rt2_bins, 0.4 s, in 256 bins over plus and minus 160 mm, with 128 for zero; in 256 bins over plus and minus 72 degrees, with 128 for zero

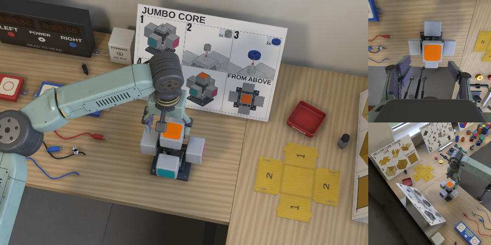R 659 -407 972, 1 0 -100, -19 -98 0, 84. Base. Camera -64 -428 2278, 49 -1 -87, -1 -100 1

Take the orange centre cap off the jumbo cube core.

0 133 171 128 128 128 135 77 143 122 121
